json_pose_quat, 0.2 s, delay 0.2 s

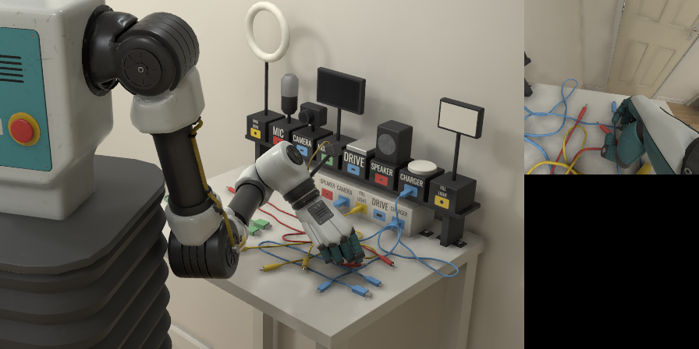R 356 -419 22, 28 -30 -91, -73 -68 0, 10, tips 18 29 106, 17 65 108, 6 43 74, -10 41 66, -21 39 59. Base. Camera -1021 -607 809, 88 23 -41, 26 -97 1
{"arm": {"position": [0.356, -0.419, 0.022], "rotation": [0.085, 0.896, -0.392, 0.192], "gripper": 0.010, "thumb": [0.018, 0.029, 0.106], "index": [0.017, 0.065, 0.108], "middle": [0.006, 0.043, 0.074], "ring": [-0.010, 0.041, 0.066], "little": [-0.021, 0.039, 0.059]}, "base": [0.000, 0.000, 0.000]}

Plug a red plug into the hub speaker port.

{"arm": {"position": [0.360, -0.436, 0.008], "rotation": [0.101, 0.859, -0.468, 0.183], "ring": [-0.010, 0.041, 0.065]}}
